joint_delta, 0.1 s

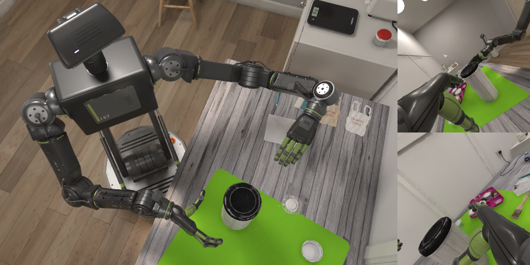R joints 40 6 -49 94 21 -34 96, 538 168 952, 8 98 -20, 100 -8 1, 96, tips 15 -34 108, 21 127 109, 4 129 109, -13 128 106, -30 123 85. L joints 31 62 11 70 112 -98 -62, 445 467 994, 23 -39 -89, -46 76 -46, 96, tips 15 12 123, 21 -106 124, 4 -106 125, -13 -107 122, -28 -104 102. Torso joints 350. Camera 699 69 1956, -40 15 -90, 40 92 -2

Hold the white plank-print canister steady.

R464451502442461572497500t500510507i500494504m500496502r500500500l500500500
